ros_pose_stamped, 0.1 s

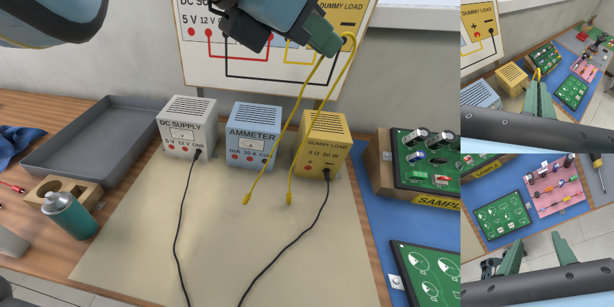R 303 -510 1065, 25 -4 -97, -15 -99 0, 49. L 484 -21 1161, 50 -68 -53, -81 -59 0, 3. Base. Head 14 44. Camera 219 20 1232, 70 17 -69, 24 -97 0
right_pose: {position: {x: 0.3035, y: -0.5098, z: 1.0654}, orientation: {x: 0.989, y: -0.076, z: 0.126, w: 0.010}}
right_gripper: {position: 0.0490}
left_pose: {position: {x: 0.4844, y: -0.0210, z: 1.1613}, orientation: {x: 0.780, y: -0.396, z: 0.433, w: 0.218}}
left_gripper: {position: 0.0032}
base: {forward: 0.0000, left: 0.0000, turn_left: 0.000}
head: {pan: 0.244, tilt: 0.768}

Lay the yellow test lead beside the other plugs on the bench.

right_pose: {position: {x: 0.3037, y: -0.5100, z: 1.0652}, orientation: {x: 0.989, y: -0.076, z: 0.126, w: 0.010}}
left_pose: {position: {x: 0.4840, y: -0.0150, z: 1.1554}, orientation: {x: 0.782, y: -0.396, z: 0.428, w: 0.218}}
left_gripper: {position: 0.0045}
base: {forward: 0.0000, left: 0.0001, turn_left: 0.000}
